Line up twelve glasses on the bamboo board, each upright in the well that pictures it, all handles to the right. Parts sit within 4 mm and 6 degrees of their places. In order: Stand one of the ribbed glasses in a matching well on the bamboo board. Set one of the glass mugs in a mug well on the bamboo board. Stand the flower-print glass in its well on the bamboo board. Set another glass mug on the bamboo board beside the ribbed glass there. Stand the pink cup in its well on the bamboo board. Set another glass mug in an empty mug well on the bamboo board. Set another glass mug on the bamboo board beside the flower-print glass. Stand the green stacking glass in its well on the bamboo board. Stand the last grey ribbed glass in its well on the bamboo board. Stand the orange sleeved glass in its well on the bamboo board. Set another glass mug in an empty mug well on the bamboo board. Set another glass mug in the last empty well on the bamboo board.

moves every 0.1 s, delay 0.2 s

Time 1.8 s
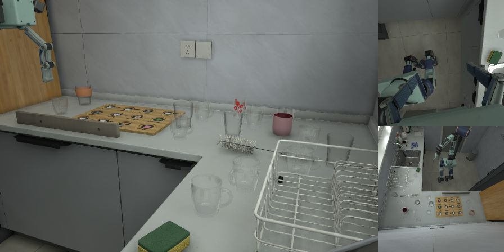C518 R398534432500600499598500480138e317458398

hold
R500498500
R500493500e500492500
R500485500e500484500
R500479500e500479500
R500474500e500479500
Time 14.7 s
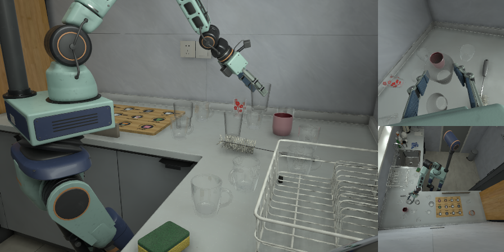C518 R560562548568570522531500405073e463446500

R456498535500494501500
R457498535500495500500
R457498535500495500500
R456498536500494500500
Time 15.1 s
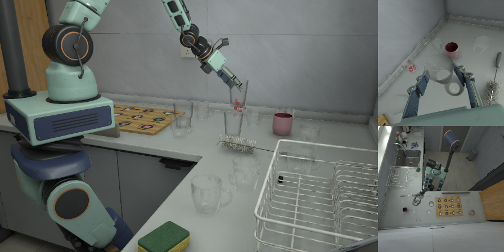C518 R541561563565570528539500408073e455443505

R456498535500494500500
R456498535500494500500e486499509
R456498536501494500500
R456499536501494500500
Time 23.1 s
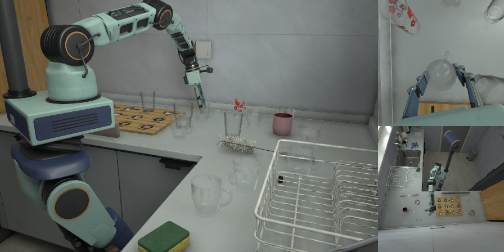C518 R515596609526597497487500401073e470492536

R493453504500499500500
R479460513500496500500e487480502
R464473522500493500500e480487509
R456488527499492500500e477497514
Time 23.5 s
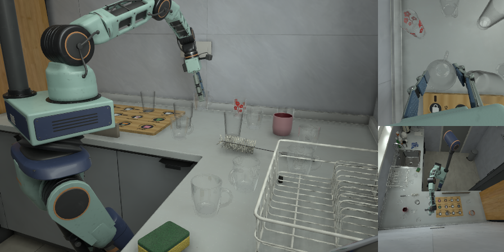C518 R511579612525597498490501401073e467483534

R455496528500492500500e478502516
R455504528500491500500
R455509528500491500500
R456513527500492500500
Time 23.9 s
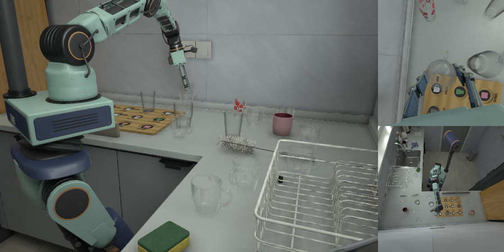C518 R490577625526597501504500400073e458484541

R461513525501493500500
R470510519501494500500
R479507513501496500500
R490503506500498500500
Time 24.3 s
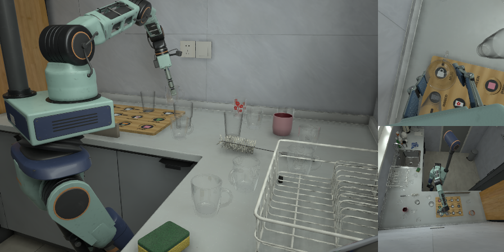C518 R476582634526597503513500401073e449491548

hold
hold
hold
R500500500
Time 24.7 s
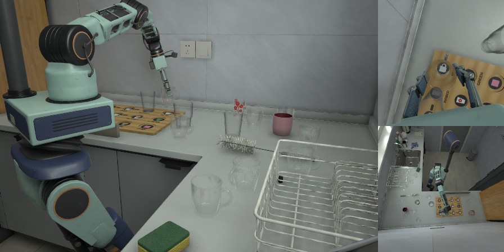C518 R473583636526597504515500401073e448492549

R500504500
R501512499
R502519499
R502523499
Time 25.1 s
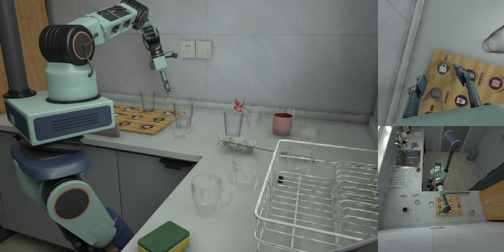C518 R473586636526597504515500401073e448494549

R501520500
R500515500
R500509500
R500505500
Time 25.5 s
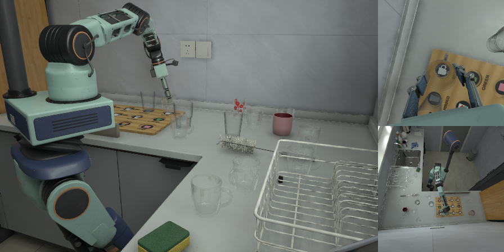C518 R474594636526597504515500401073e448499550

R500503500500500500518
hold
hold
hold
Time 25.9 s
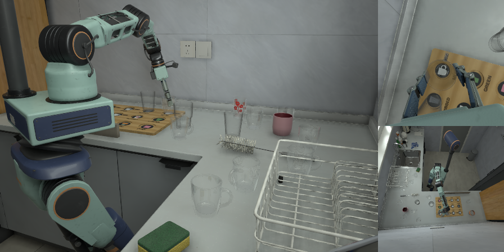C518 R474596636526597504515500401081e448500550

hold
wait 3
R500489500
R500476499
R501463499e498477495
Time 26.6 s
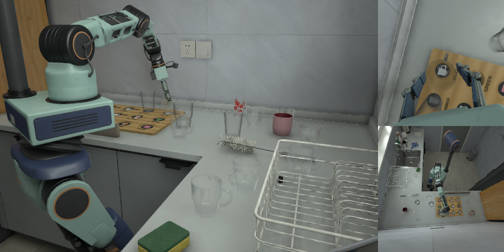C518 R474594636526597504515500401091e448499550

R505457499500499500500
R520462497500495498500
R537473493501492496500
R548484491501490495500
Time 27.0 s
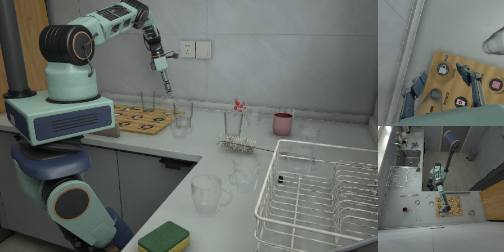C518 R477578635527596505518500402091e449489547

R550491491501489495500
R551495491502489494500
R551495491502489494500
R552494491503488494500
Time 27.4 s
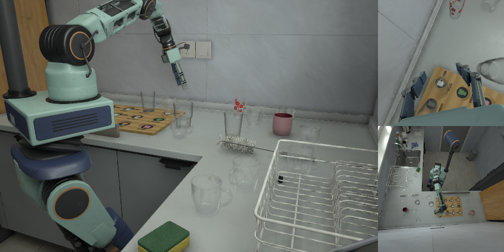C518 R496573631532594510531500405091e459483540

R552495492503488495500e521495483
R551495491503489495500
R551494492503489495497
R552496491503488495500
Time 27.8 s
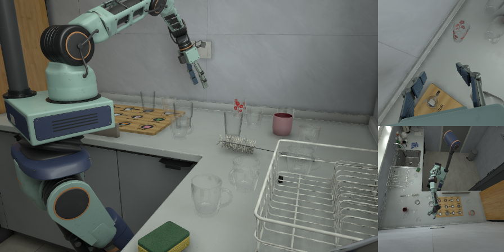C518 R521570627537590521549500413091e468481532

R552499491504488495500
R551505491504489495500
R550510491504489495500
R546515492504490496500
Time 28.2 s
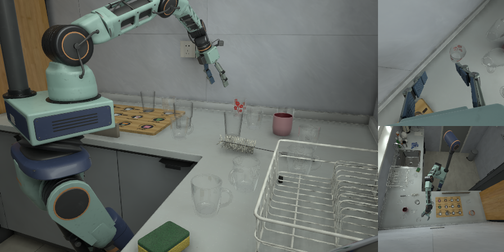C518 R543570623539586532564500423088e479486524

R542516493504491496500
R530517495503493497500
R517515497502496498500
R506509499
